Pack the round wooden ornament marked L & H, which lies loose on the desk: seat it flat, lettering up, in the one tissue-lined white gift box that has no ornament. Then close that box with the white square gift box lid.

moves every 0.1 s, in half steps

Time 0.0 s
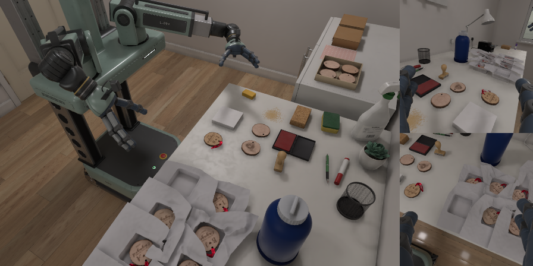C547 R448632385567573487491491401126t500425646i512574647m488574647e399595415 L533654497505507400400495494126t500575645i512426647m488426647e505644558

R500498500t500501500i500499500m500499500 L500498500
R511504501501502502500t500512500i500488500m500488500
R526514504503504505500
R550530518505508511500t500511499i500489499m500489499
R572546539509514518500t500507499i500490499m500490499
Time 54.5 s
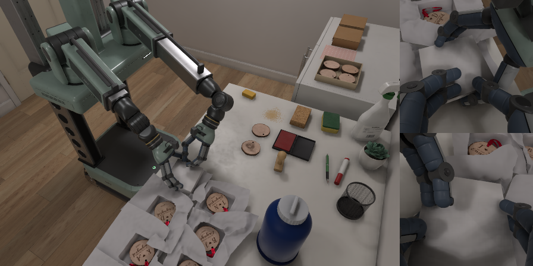C547 R476701391559569459463478410095t500441645i512551647m488556646e424650432 L481693401449570451431501573014t500516645i512485647m488486646e497646451

Lm500493503
hold
hold
Rt500517501i500488500
Rt500512502i500493501m500487501 Lm500493503
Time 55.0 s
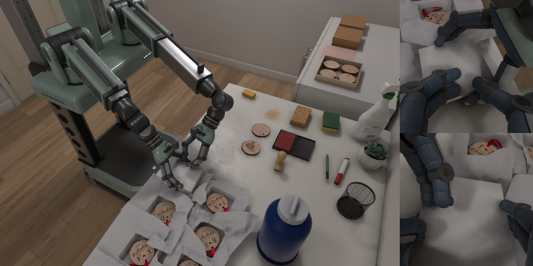C547 R476701391559569459463478410095t500441645i512551647m488556646e424650432 L481693401449570451431501573014t500516645i512485647m488486646e497646451

Rt500503501i500504501m500499501 L500512500
Rt500495500i500512500m500507500 Lm500492503
Rt500494500i500513499m500508500
Rt500494500i500513499m500507500 L500506500
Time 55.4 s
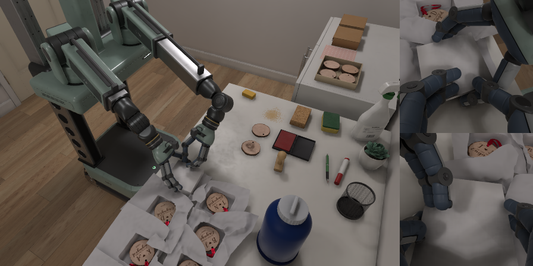C547 R476701390559570460463479409105t500439646i512560647m488561647e424650432 L481694401449571451431500573016t500516645i512485647m488482648e497647451

Rt500494500i500506499m500504500 Lm500496501
R502500501t500495499i500501500m500501500 Lm500499500
Rm500499500
Rt500496499 Lt500500501m500501500
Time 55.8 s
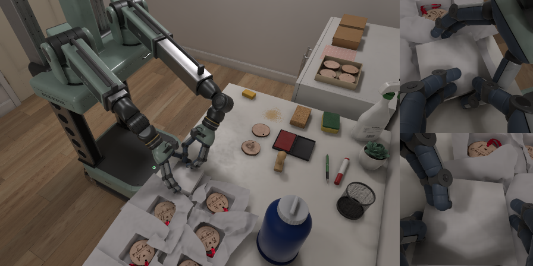C547 R476701390559570460463479409112t500435646i512565647m488565647e424650432 L481694401448571452431500573016t500516645i512485647m488480648e497647450

Lm500503500
L500498500m500504499
L500496500
L500494500m500504498
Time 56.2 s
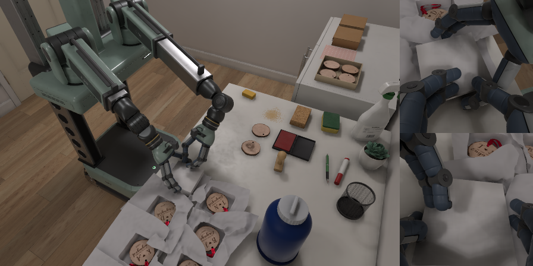C547 R476701390559570460463479409113t500434645i512564647m488564647e424650432 L481694401448571452431499573014t500516646i512485647m488483648e497647450

Lt500501500
Rt500498499
Rt500499499
hold
L501498502
hold
Rt500500501
L502490501
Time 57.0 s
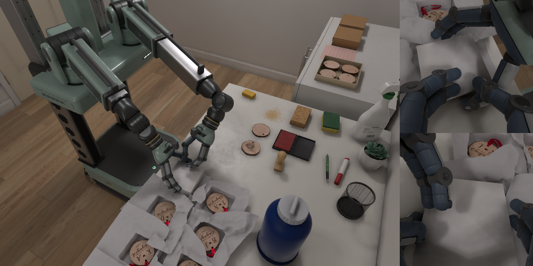C547 R477701390559570460463479409114t500434645i512564647m488564647e424650432 L481693401448571452431500573014t500516646i512485647m488485647e497646451

L505474503
L514452513500498500500
Rt500501500 L522430529498496501500
L534416551498492501500
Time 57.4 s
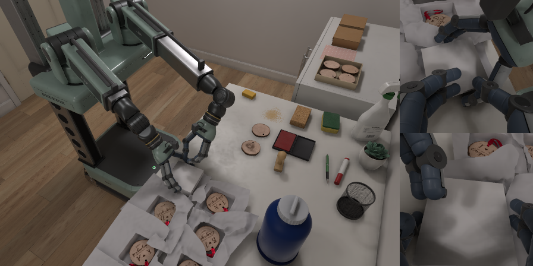C547 R477701391559570460463480409113t500434646i512564647m488564647e424650432 L482688403449571451431500572014t500516646i512485647m488485647e498641452

R500496500 L542412572498488501500
R500492500501498502500 L548418589499484502500
R502484499504498501500 L551426600497484503500
R502478499506498500500 L553434606497484503500
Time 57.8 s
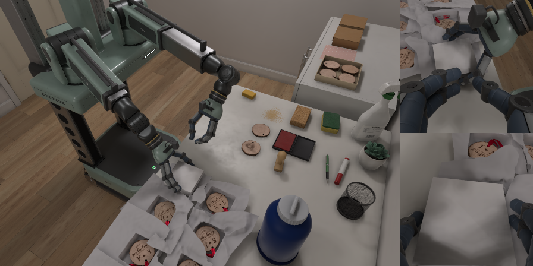C547 R477700390559570461464480409113t500435645i512564647m488564647e424649431 L490674416452570446425500567014t500516646i512485647m488485647e501630466

R502472499508498500500 L554444612496484501500
R501470498510498499500 L555450614498484501500
R501468498511498501500 L553456616499484502500
R501472498511498501500 L553462614499484502500
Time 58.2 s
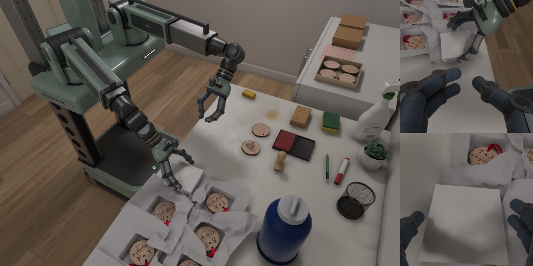C547 R477696390560572466465485408113t500435645i512564647m488564647e424645429 L498666433457568441420501559014t500516646i512485647m488485647e505624485

R501476498 L551470608497486503500
R501482498506498500500 L545478593499488502500
R502486499 L535484571498490501500
R502490499 L523490548
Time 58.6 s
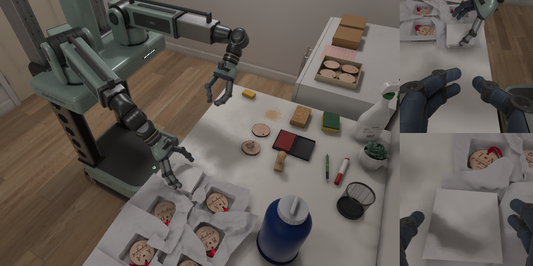C547 R477693390560574469466488407113t500435645i512564647m488564647e424642427 L506662449461567437415500553014t500516646i512485647m488485647e509621501

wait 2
R500498500
hold
L500498500
Rt500505500i500495500m500496500
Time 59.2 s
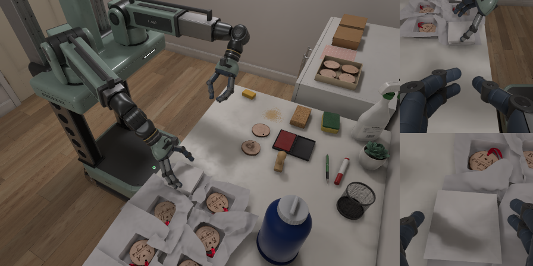C547 R477692390560574469466489407112t500435645i512564647m488564647e424641427 L508661452462567436415501552014t500516646i512485647m488485647e509621504

Rt500512500i500488500m500488500
R498500501i500488500
R498502501t500509500i500488500m500488500
Rt500505500i500488500m500488500
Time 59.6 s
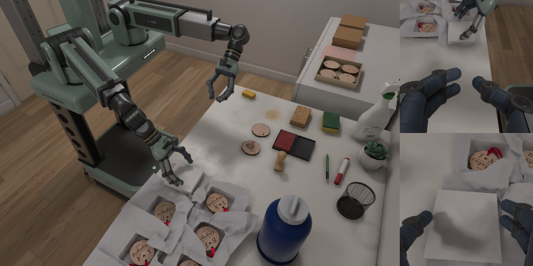C547 R477692390560574469466489407087t500447645i512551647m488551647e424642427 L508661452462567436415501552014t500516646i512485647m488485647e509621504

R498502501t500504500i500490500m500490500
Rt500505500i500495500m500495500
R500502500t500507500i500497500m500497500
R500502500t500499500i500498500m500498500
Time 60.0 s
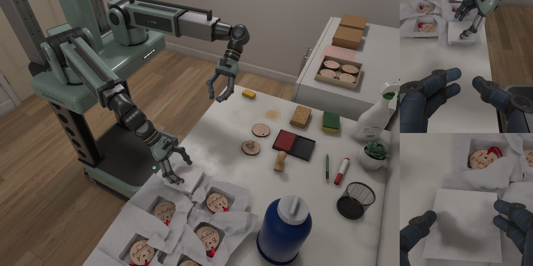C547 R477693390560574469466489407074t500453646i512544647m488544647e424642427 L508661452462567436415501552014t500516646i512485647m488485647e509621504

R500502500t500507500i500490499m500490499
R500502500t500503500i500499500m500499500
R500504500t500505500
R500504500
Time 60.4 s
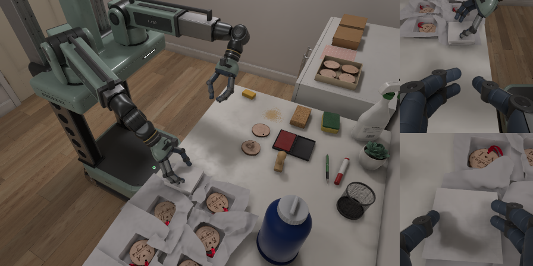C547 R477694390560574469466489407068t500456646i512541646m488541647e424642427 L508661452462567436415501552014t500516646i512485647m488485647e509621504

R500506500
R500506500
R500510500
R500512500
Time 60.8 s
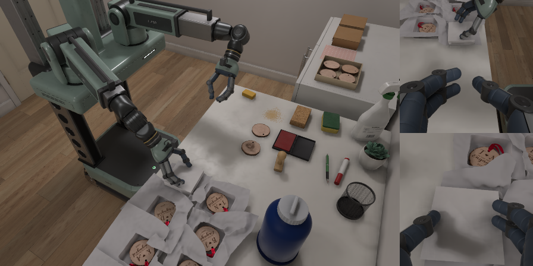C547 R477695390560574469466489407068t500457646i512542647m488542647e424643427 L508661452462567436415501552014t500516646i512485647m488485647e509621504

R500514500
R500516500
R500516500
R500518500
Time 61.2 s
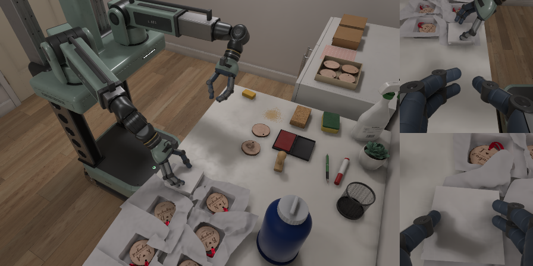C547 R477696390560574469466489407068t500457645i512542647m488543647e424645427 L507661452462567436415501552014t500516646i512485647m488485647e509621504

R500520500
R500522500
Rm500499500
hold
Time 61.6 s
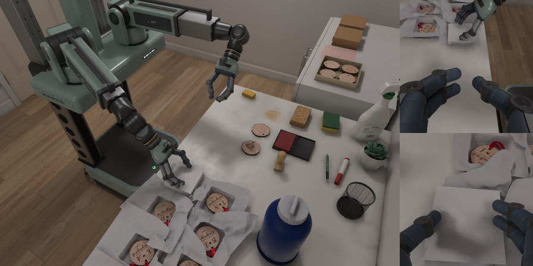C547 R477696390561573470466490407067t500458645i512542647m488543647e424645426 L507661453462567436415501552014t500516646i512485647m488485647e509621504

Rm500498500
Rt500498501
Rm500497500
hold
Rt500497501
Rm500497500
Lt500502500i500498500m500498500
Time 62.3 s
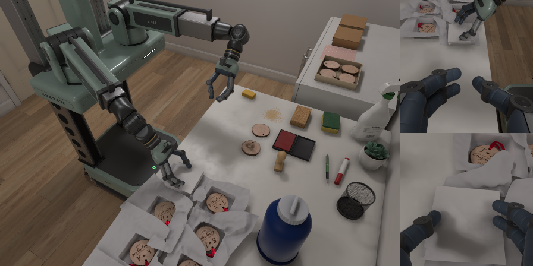C547 R477696390561573470466491407068t500458645i512542647m488543646e424645426 L507661453462567436415501552015t500517646i512485647m488485647e509621504

R500518500m500496500 Lt500514500i500486500m500486500
R500512500 Lt500525500i500475500m500475500
R500508500 Lt500524500i500475500m500475500
R500504500t500497501
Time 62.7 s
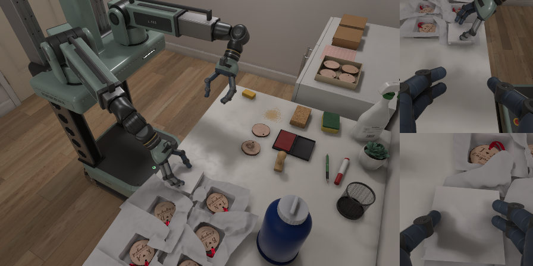C547 R477696390561574470466490407067t500457645i512542647m488541646e424645426 L507661452462567436415501552060t500539646i512463647m488462647e509621504

R500500500
R500496500t500497501
R502488501t500497501
R501478502m500501500 Li500499500
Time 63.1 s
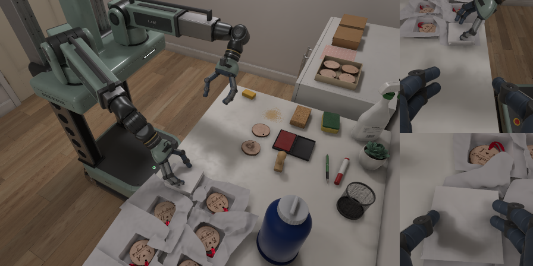C547 R477695390560574470466489407069t500455646i512542647m488540646e424644426 L508661452462567436415501552069t500543646i512458647m488458647e509621504

R501462502t500499500m500502500
R500444500500500500500t500502499
R502426499m500502500
R503414497
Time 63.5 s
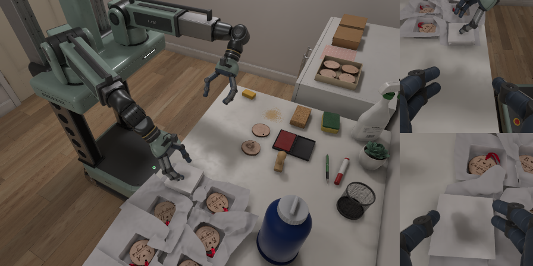C547 R477687390560574470466489407068t500456646i512542647m488541646e424638427 L508661452462567436415501552069t500543646i512457647m488458647e509621504

R503428497t500501500
R501454498
hold
hold
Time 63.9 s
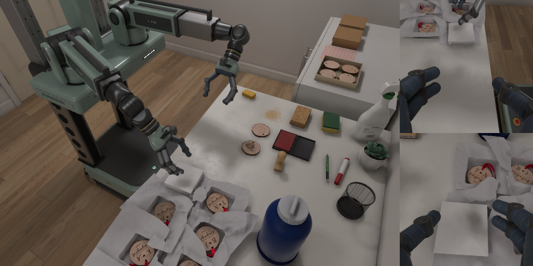C547 R477679390560574470466489407068t500457646i512542647m488542646e424631427 L508661452462567436415501552069t500543646i512457647m488458647e509621504

hold
hold
hold
hold
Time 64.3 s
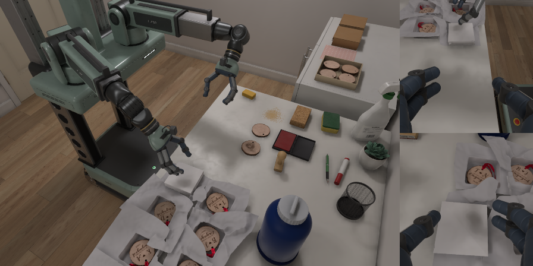C547 R477679390560574470466489407068t500457646i512542647m488542646e424631427 L508661452462567436415501552069t500543646i512457647m488458647e509621504

hold
hold
hold
hold
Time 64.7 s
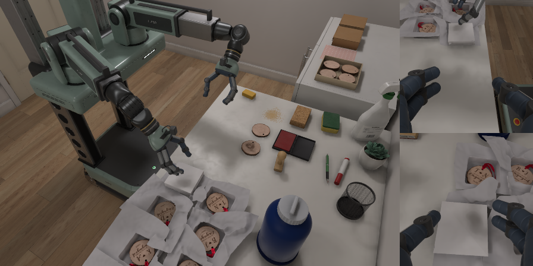C547 R477679390560574470466489407068t500457646i512542647m488542646e424631427 L508661452462567436415501552069t500543646i512457647m488458647e509621504

done
